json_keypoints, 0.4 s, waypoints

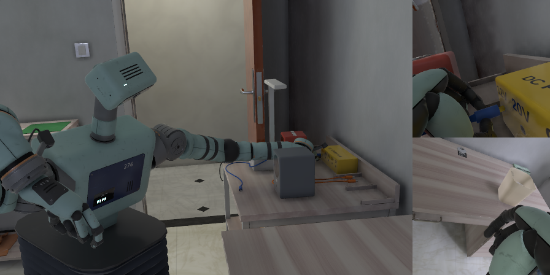R 507 -334 274, -14 24 -96, 98 14 -10, 37, tips 13 5 95, 12 73 96, 5 37 62. L 323 911 22, 21 66 -72, 68 -63 -37, 2, tips 13 -26 90, 16 -44 92, 5 -38 52. Base. Camera 1030 -632 574, -63 73 -26, 77 64 -6
{"right": {"points": [523.3, -362.9, 388.9, 478.7, -338.1, 276.6, 535.2, -329.9, 270.6], "thumb": [12.5, 4.9, 95.1], "index": [12.2, 73.3, 95.9], "middle": [4.7, 36.5, 62.3]}, "left": {"points": [298.0, 831.5, 108.7, 330.5, 903.7, 17.9, 315.4, 917.5, 26.1], "thumb": [13.3, -26.3, 90.3], "index": [16.0, -44.1, 92.0], "middle": [5.0, -37.5, 52.2]}, "base": [0.0, 0.0, 0.000]}

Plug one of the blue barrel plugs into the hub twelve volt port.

{"right": {"points": [523.5, -363.1, 388.8, 478.8, -338.2, 276.5, 535.5, -330.0, 270.5], "thumb": [12.7, 4.9, 95.0], "index": [12.3, 73.4, 95.9], "middle": [5.0, 36.6, 62.7]}, "left": {"points": [306.6, 832.7, 107.3, 335.5, 909.2, 18.8, 320.9, 920.7, 26.3], "thumb": [16.3, -41.8, 82.8], "index": [18.9, -29.2, 82.0], "middle": [4.9, -38.0, 53.0]}, "base": [0.0, 0.0, -0.001]}
